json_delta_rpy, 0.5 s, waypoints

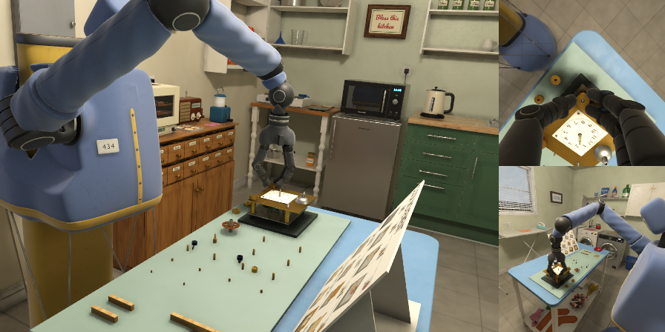R 549 259 104, 0 0 -100, 70 72 0, 15, tips 0 -20 177, 15 17 178, -15 17 178. Base. Camera 1141 -782 472, -53 81 -26, 82 57 8

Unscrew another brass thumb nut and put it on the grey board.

{"arm": {"position": {"x": -0.3, "y": -0.1, "z": -0.7}, "rotation": {"roll": 0.0, "pitch": 0.0, "yaw": 0.8}, "grip": 0.00, "thumb": {"thumb_x": 0.0, "thumb_y": 7.2, "thumb_z": -2.5}, "index": {"index_x": 0.0, "index_y": -3.1, "index_z": -1.5}, "middle": {"middle_x": 0.0, "middle_y": -3.3, "middle_z": -1.6}}}
